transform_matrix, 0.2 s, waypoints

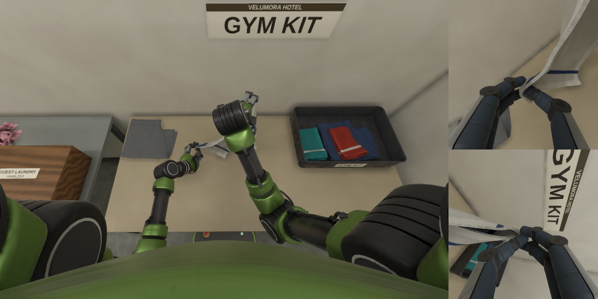R 550 -101 500, 87 -40 -29, 28 -8 96, 0, tips 0 0 143, 12 4 146, -12 -4 144. L 507 135 210, 89 -14 -43, -39 -71 -58, 0, tips 0 6 146, 12 -4 147, -12 -4 147. Base. Head 0 64. Camera 94 1 1028, 44 0 -90, 0 -100 0
right matrix: 0.409 0.279 0.869 0.550 0.911 -0.078 -0.404 -0.101 -0.045 0.957 -0.287 0.500; gripper: 0.000; thumb: 0.000 0.000 0.143; index: 0.012 0.004 0.146; middle: -0.012 -0.004 0.144
left matrix: 0.222 -0.389 0.894 0.507 -0.687 -0.713 -0.141 0.135 0.693 -0.583 -0.425 0.210; gripper: 0.000; thumb: 0.000 0.006 0.146; index: 0.012 -0.004 0.147; middle: -0.012 -0.004 0.147
base: 0.000 0.000 0.000
head: -0.001 1.117

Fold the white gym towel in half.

right matrix: 0.348 0.323 0.880 0.529 0.937 -0.075 -0.342 -0.132 -0.044 0.943 -0.328 0.478; thumb: 0.000 0.026 0.124; index: 0.012 -0.020 0.132; middle: -0.012 -0.022 0.132
left matrix: 0.190 -0.425 0.885 0.492 -0.768 -0.626 -0.136 0.145 0.612 -0.653 -0.445 0.229; thumb: 0.000 -0.026 0.124; index: 0.012 0.023 0.131; middle: -0.012 0.021 0.132
